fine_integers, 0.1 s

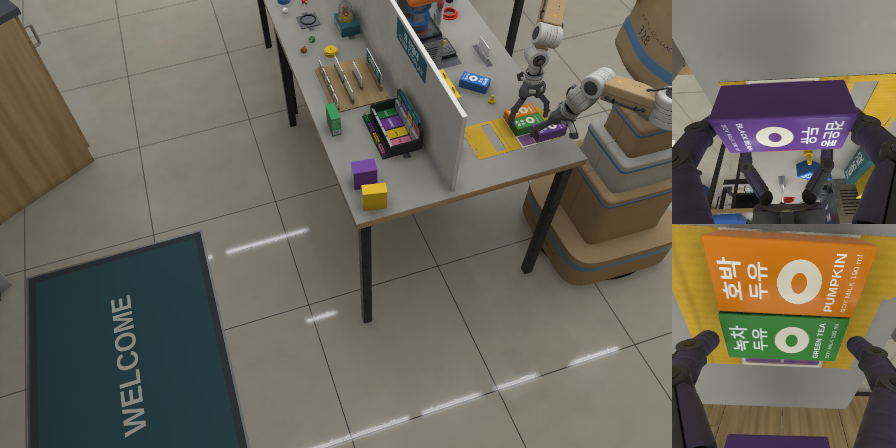R 452 -58 809, 0 21 -98, -100 -3 -1, 111, tips 0 -64 147, 0 63 147. L 450 61 869, 1 -39 -92, 100 2 1, 98, tips 0 58 146, 0 -57 147. Base. Camera 1429 1253 2342, -12 -57 -81, -96 27 -5
45200,-5778,80923,-21464,20752,2185,11077,0,-6412,14653,0,6325,14730,45015,6094,86929,19806,20191,-3894,9818,0,5751,14644,0,-5727,14707,0,0,0

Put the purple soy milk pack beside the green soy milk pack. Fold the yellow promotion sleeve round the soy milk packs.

45152,-5833,84583,-21467,20774,2187,10646,0,-6512,14653,0,6225,14730,45017,2425,86086,19799,20176,-3880,8321,0,4882,14704,0,-4197,14799,0,3,1
